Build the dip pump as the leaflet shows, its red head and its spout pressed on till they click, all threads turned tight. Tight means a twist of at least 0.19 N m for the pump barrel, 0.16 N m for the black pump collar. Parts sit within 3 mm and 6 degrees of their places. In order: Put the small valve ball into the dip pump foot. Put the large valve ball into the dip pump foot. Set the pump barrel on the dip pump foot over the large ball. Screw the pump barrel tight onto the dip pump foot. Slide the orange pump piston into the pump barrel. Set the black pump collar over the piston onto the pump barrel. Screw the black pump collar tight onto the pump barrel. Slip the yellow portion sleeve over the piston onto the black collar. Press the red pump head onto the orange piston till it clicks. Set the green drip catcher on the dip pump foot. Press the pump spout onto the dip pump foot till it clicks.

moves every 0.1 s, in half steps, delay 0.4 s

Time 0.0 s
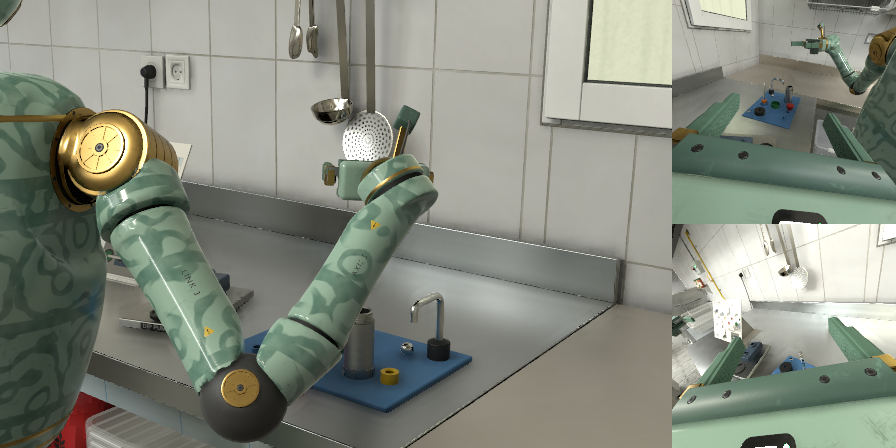C514 R516560556492507599600505507110e478604467 L399570620592507460460512409110e288586607

hold
R498494499e501492496 L498494499
R500480497e500474490 L498478499e504488495
R500462497e501456486 L500460497e508474493
R500450497e504446485 L500452497e508464493
R498446499e507444488 L500446500e508460496
R499452502e504448488 L500452500e507462495
R499458502e503452490 L500458500e505464494
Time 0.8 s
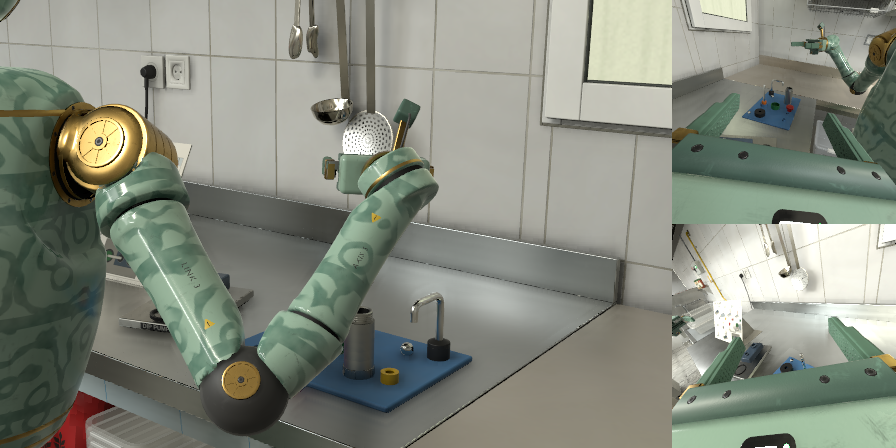C514 R516557556492507599600505507110e478602466 L399567620592507460460512409110e288585607

R500466500e499458492 L500466500e505466494
R500480500e493468492 L500482500e503476493
Re494484495
R500500500
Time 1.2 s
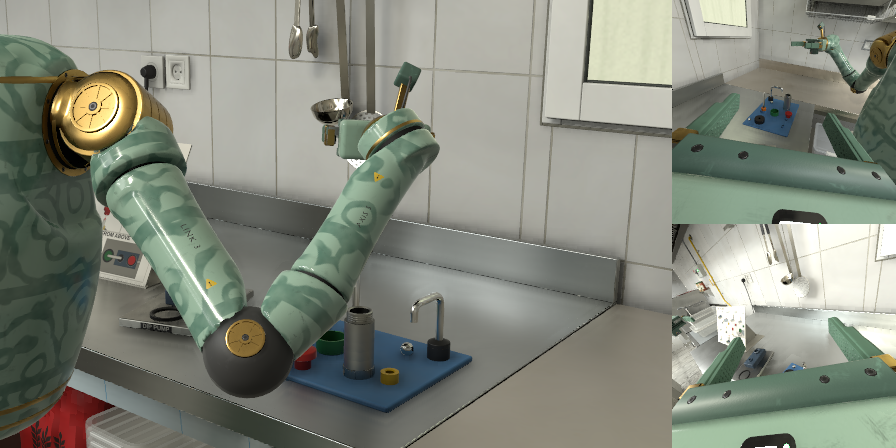C514 R516546556492507599600505507110e479590463 L399556620592507460460512409110e290577606

hold
hold
hold
L500498500 B502504495
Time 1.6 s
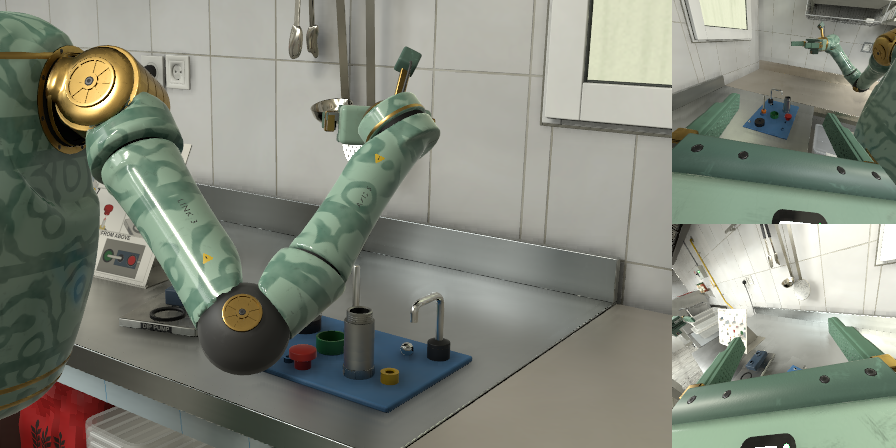C514 R516543556492507599600505507110e478583461 L399553620592507460460512409110e290571604

B506515483
R498498503 B511530468
B516542455
B520549446
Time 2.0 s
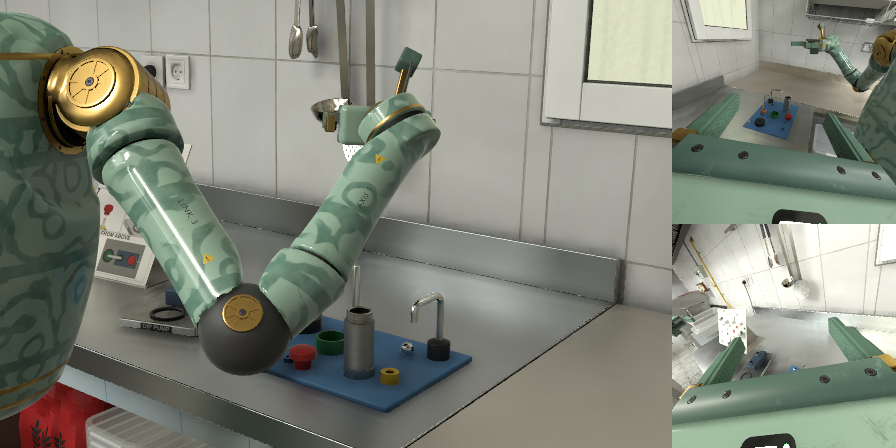C514 R516543556492507599600505507110e478583461 L399553620592507460460512409110e290572605

B522551443
B520547447
B516539456
B511528469
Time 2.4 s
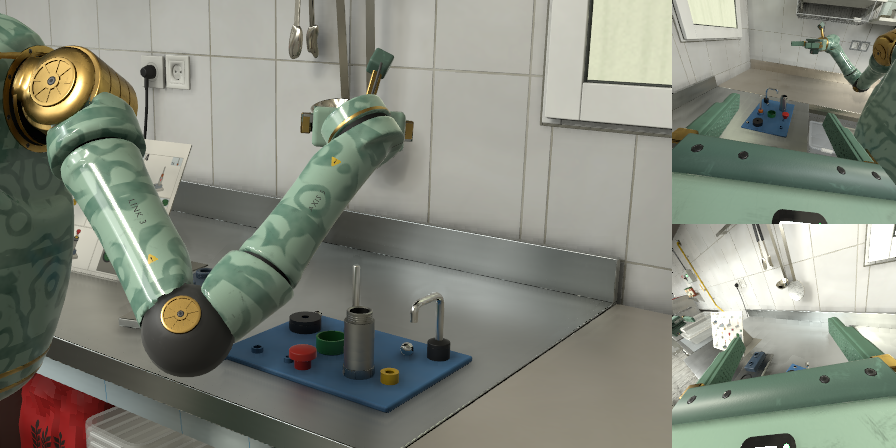C514 R508543551503507600600505497110e464583461 L399553627587507451450512414110e289571620

B505514485
L502498494
hold
hold
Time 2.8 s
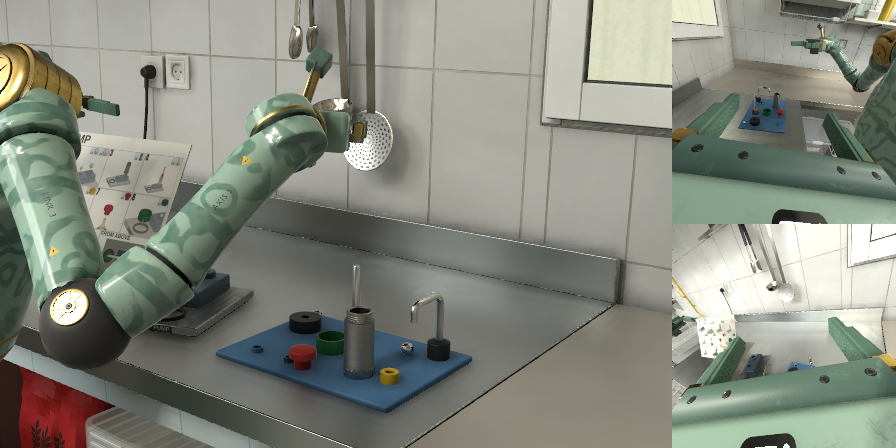C514 R497543547518507598598505482110e439583464 L400553639578507438438512422110e291571648

hold
hold
hold
hold
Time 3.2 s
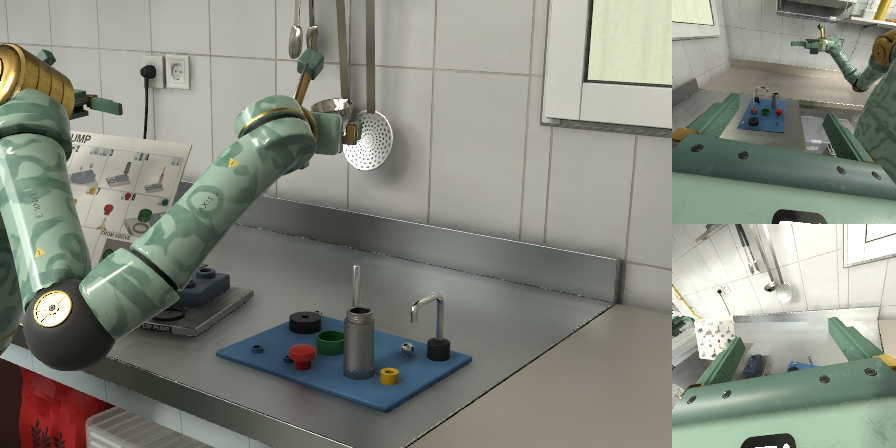C514 R497543546519506598598505480110e434583465 L401553638578507437437512423110e291571653

hold
hold
hold
R499500502
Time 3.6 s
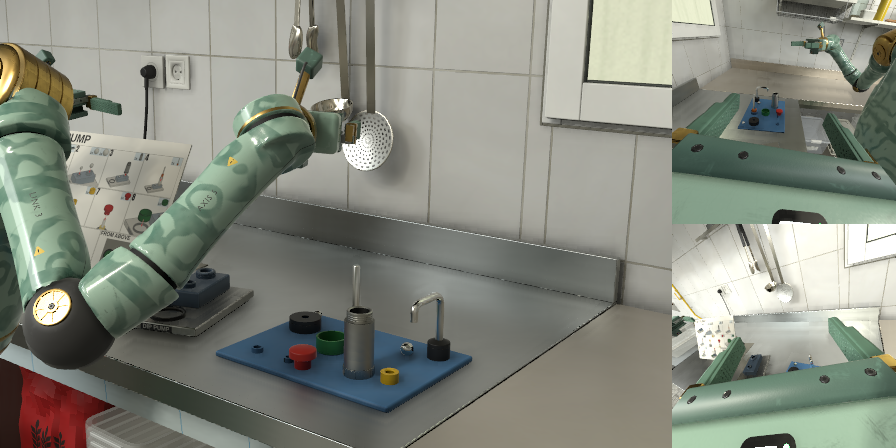C514 R496543546519507598598505480110e434583465 L400553639578507437437512423110e291571653

R499504508501498503500
R496506520499494506500e513504510
R494510534498492510500e523506518
R491516546498488514500e527508524
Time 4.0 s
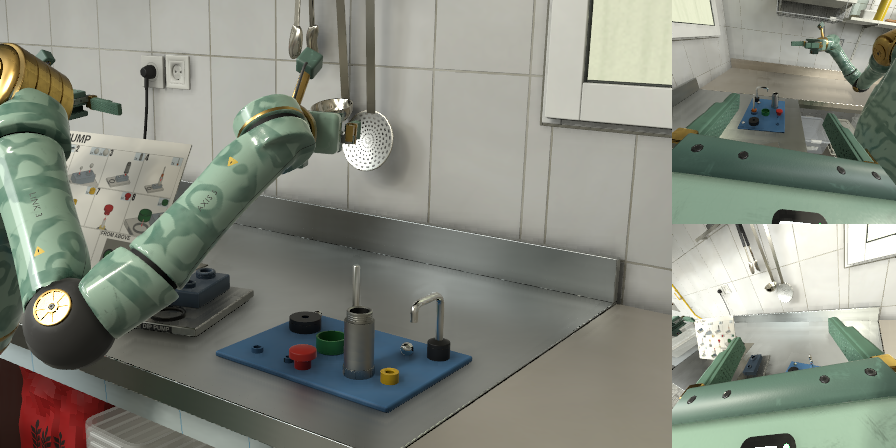C514 R496543546519507598598505480110e434583465 L400553639578507437437512423110e291571653

R487518555497486518500e533508529
R482520566494484519500e540506534
R477522575489480519500e545504541
R470524581487480520500e548500545
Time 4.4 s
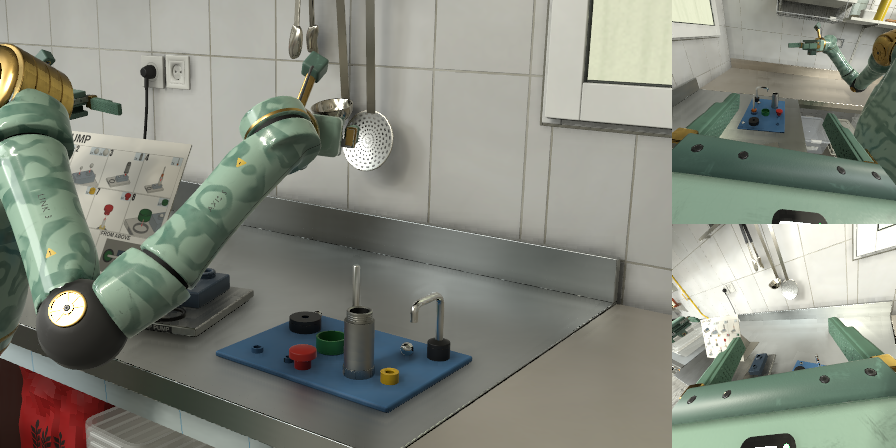C514 R495545552514508599598510485110e437584467 L400553639578507437437512423110e291572653

R463526586482480521500e552496546
R458528587478480521500e556492552
R457528586474480519500e558484553
R455532581469484517500e558476553
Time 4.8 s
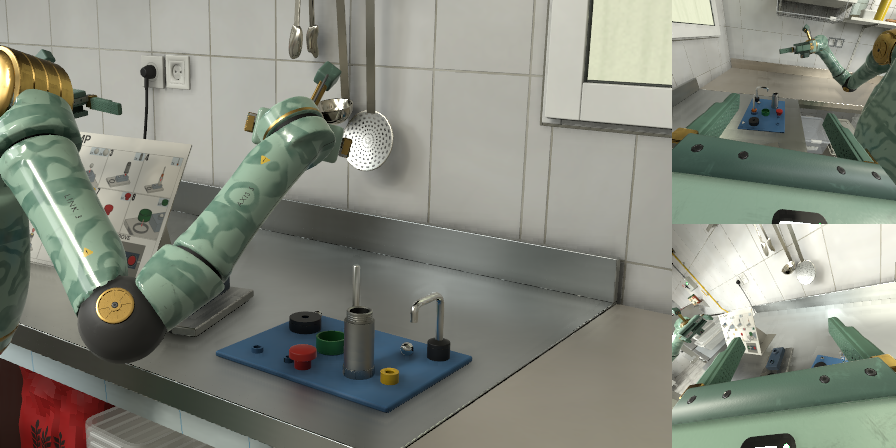C514 R491550567499515599597524497110e445586475 L400553639578507437437512423110e291571653

R456536572463488515500e556470552
R460538563460492511500e555464550
R466542553458498506500e552458546
R476546540457504503500
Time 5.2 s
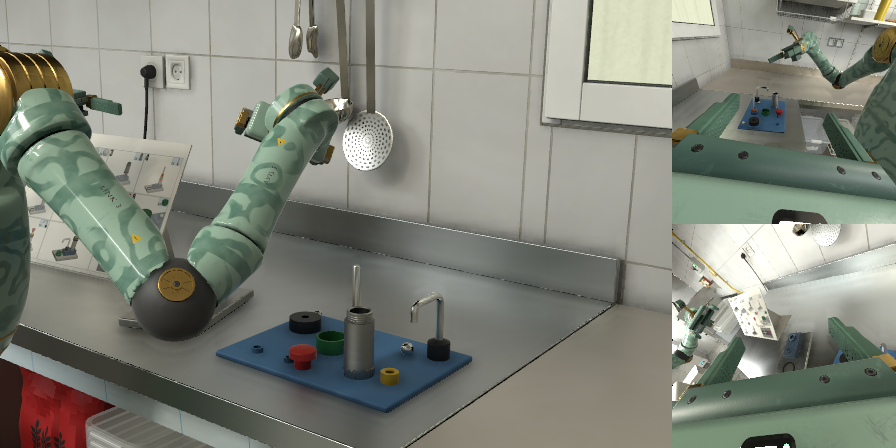C514 R482556586481530593592539506110e457584486 L400553639578507437437512423110e291571653

R490546528456508501500
R502546516456514496500e541444531
R514546504457520493500e536442522
R525542493461526490500e529446514
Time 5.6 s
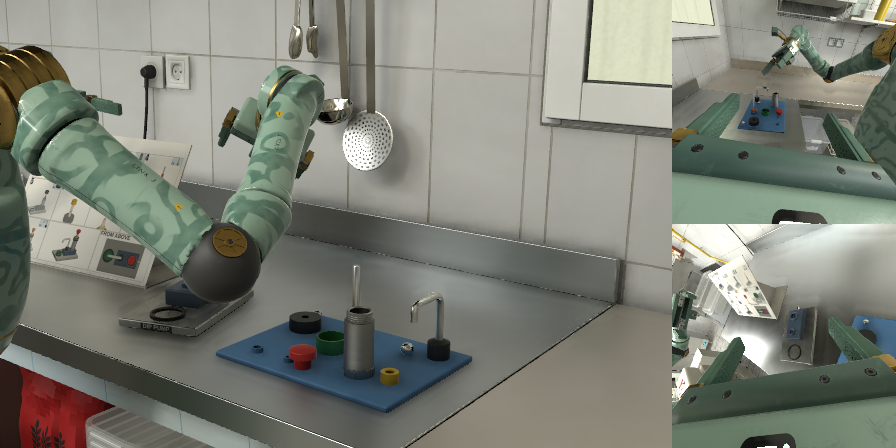C514 R474565600475555580589546496110e469576497 L400553639578507437437512423110e291571653

R535538485463530489500e524446510
R543534475466532488500e521448507
R548528470471532487500e516452503
R549522467474532484500e513456499
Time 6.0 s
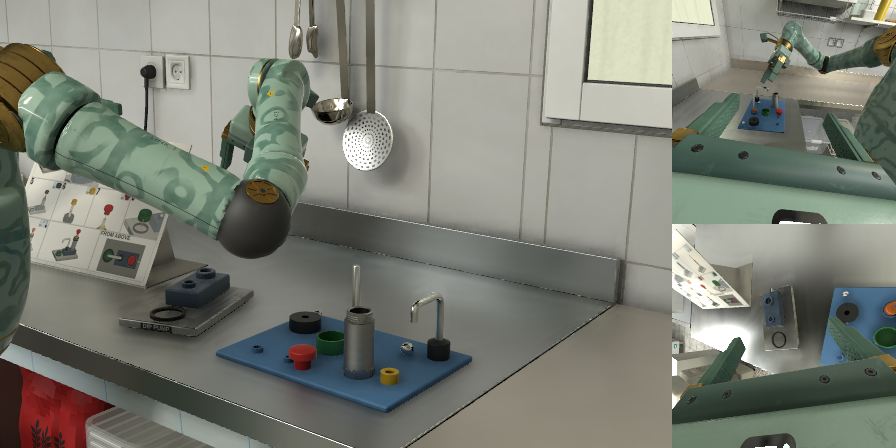C514 R476576602486578560587539471110e478565503 L400553639578507437437512423110e291572653

R550518465478530486500e510462498
R545514465481528488500e507468494
R540510467485526489500e505472493
R535506469489522489500e503478493
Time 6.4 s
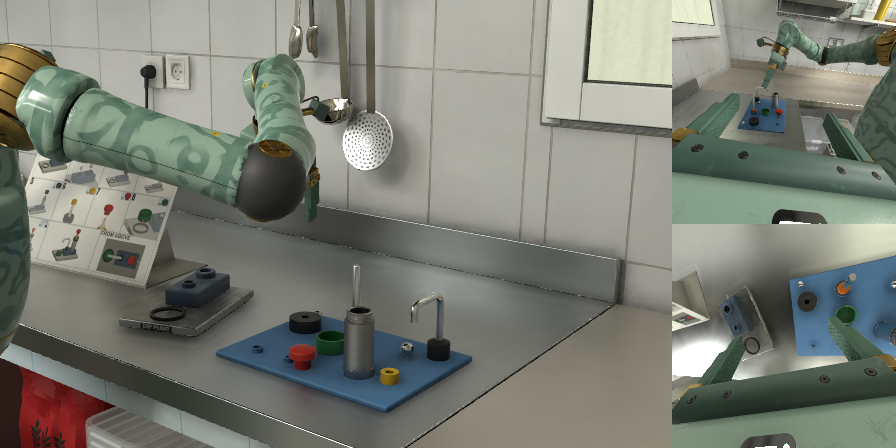C514 R486583597506591541579521443110e482554505 L400553639578507437437512423110e291572653

R528504475492518492500e502484494
R521502481494514493500e502488496
R512500488495508496500e501492498
hold
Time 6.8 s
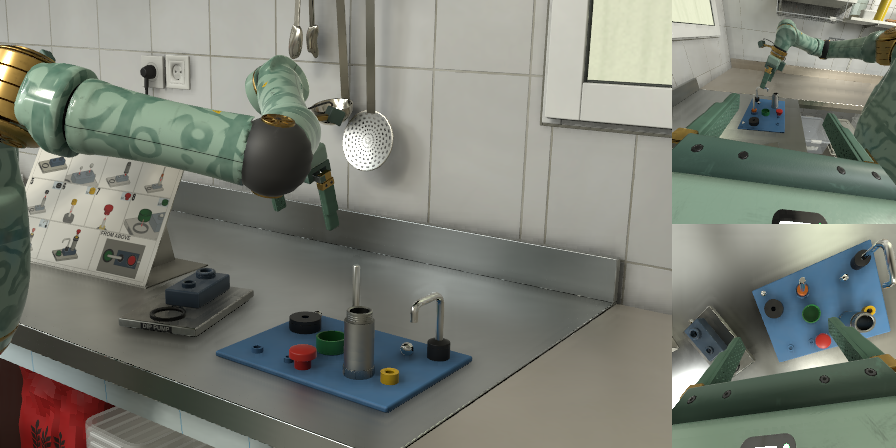C514 R495586589521594526567506426110e484547504 L400553639578507437437512423110e291571653

hold
R500500500
hold
R499502502500500500460 L496500500
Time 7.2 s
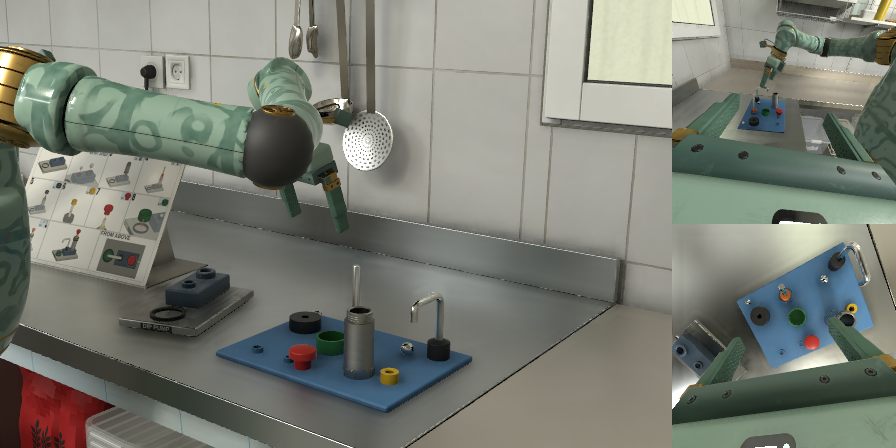C514 R499586586527594520560500420110e484544503 L400553639578507437437512423110e291571653

R498510510500500500460 L488498503
R499524522499498502460 L476498509
R500544541498494506460 L461500514
R499560558495490507462 L451500518
R498572566495488507500 L447500521
R499576569495488507500 L453498519
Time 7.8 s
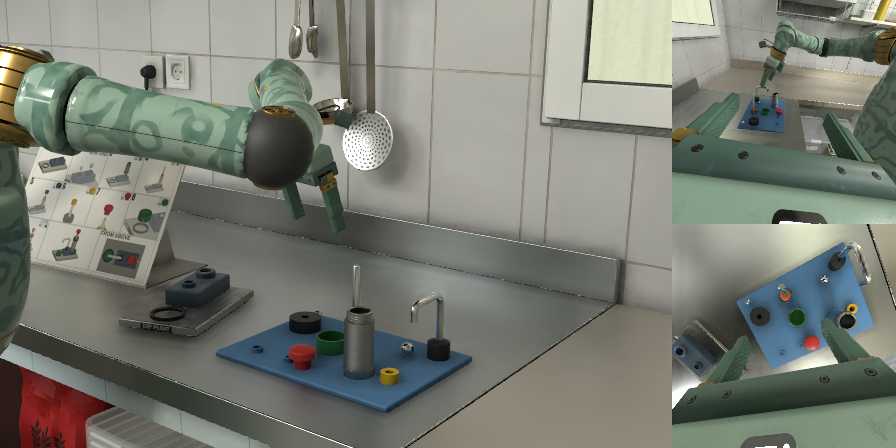C514 R499587587527594520560500420077e484544504 L399553639578507437437512423110e290571653

R499580569495490507500 L464498513
R499578567495490507500 L477500508
R497580562493488506500 L488500503
R498578556494488504500
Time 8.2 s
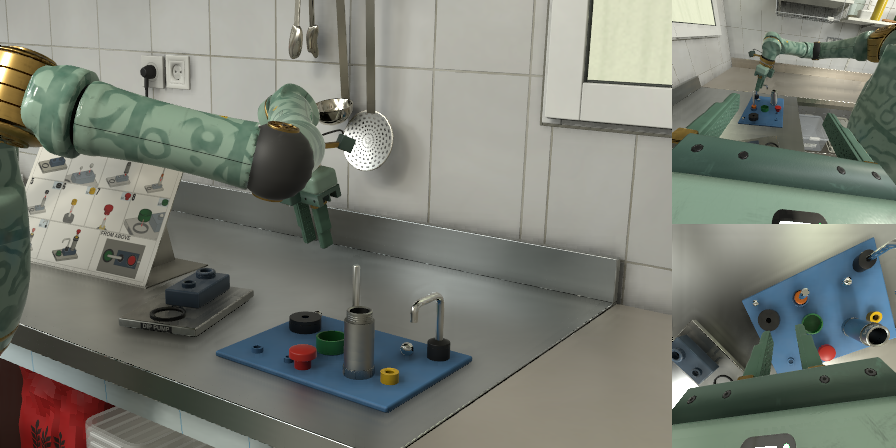C514 R500599598521596519565500424030e484551516 L389553643578507438437512423110e282569651

R498570545497492503500
R498556530498494504500
R499538517
R501520509
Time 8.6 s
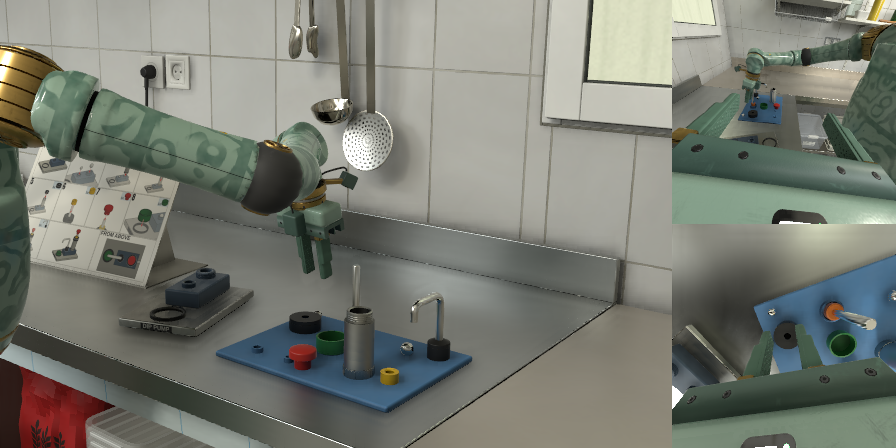C514 R500617612515598515571500430030e480559533 L384553645578507438437512423110e278568650

R501508503
hold
hold
hold
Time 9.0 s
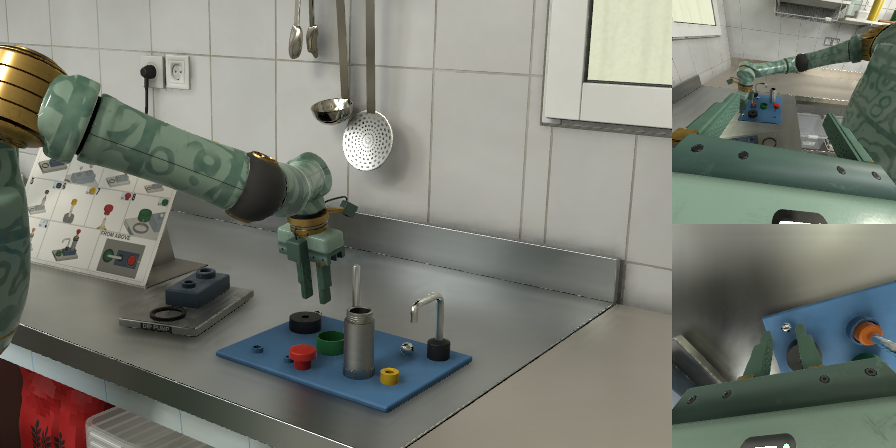C514 R499630619511598513574500433030e475564543 L384553645578507437437512423110e278568650

R501502498
R503504499
R503508499
R503510499
R503510499
